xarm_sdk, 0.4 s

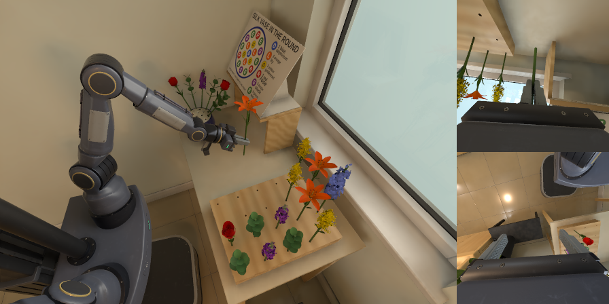R 282 -377 409, 0 0 -100, 0 100 0, 110. L 608 266 153, 83 4 -56, -8 100 -6, 5. Base. Camera 458 -298 806, 8 63 -77, 98 -20 -6
right.set_servo_cartesian([282.3, -376.7, 408.7, 180.0, -0.1, 180.0])
right.set_gripper_position(850)
left.set_servo_cartesian([608.1, 266.2, 152.8, -174.3, 55.5, -170.6])
left.set_gripper_position(35)
base.move(0.0, 0.0, 0.0)

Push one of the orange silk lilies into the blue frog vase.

right.set_servo_cartesian([282.3, -376.8, 408.8, 179.9, -0.1, 180.0])
left.set_servo_cartesian([552.8, 353.2, 171.4, -172.5, 52.0, -157.6])
left.set_gripper_position(0)
